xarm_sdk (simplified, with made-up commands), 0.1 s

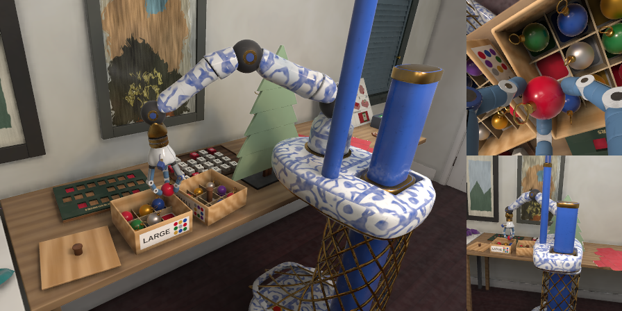R 304 497 132, -15 -7 -99, 84 52 -16, 42, tips 0 -29 146, 25 14 146, -25 14 146. Base. Camera -538 944 707, 69 -59 -43, -63 -78 6
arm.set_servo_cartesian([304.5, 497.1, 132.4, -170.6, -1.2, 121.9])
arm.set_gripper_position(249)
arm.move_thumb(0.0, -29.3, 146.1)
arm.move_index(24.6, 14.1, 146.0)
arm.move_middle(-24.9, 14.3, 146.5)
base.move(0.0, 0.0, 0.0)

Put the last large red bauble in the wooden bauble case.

arm.set_servo_cartesian([304.6, 497.0, 124.8, -170.6, -1.1, 121.8])
arm.set_gripper_position(159)
arm.move_thumb(0.0, -22.2, 143.5)
arm.move_index(15.2, 8.6, 142.6)
arm.move_middle(-13.8, 8.5, 142.6)
base.move(0.0, 0.1, 0.0)
